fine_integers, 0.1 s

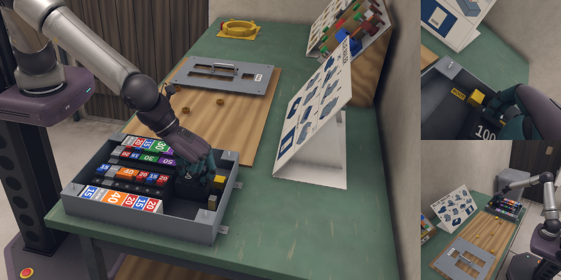R 621 -232 81, -1 0 -100, 100 -1 -1, 36, tips 14 18 124, 23 69 125, 6 69 125, -10 43 56, -22 42 51. Base. Camera 844 -919 672, -21 80 -56, 96 26 1
62138,-23170,8077,-22211,-22067,91,3626,1429,1805,12424,2349,6924,12487,593,6939,12482,-970,4318,5555,-2187,4161,5065,0,0,0

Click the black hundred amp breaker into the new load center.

62272,-23262,8538,-22215,-22055,99,2301,1430,2153,12374,2350,6827,12439,596,6841,12432,-980,4341,5540,-2152,4162,5063,-6,22,0
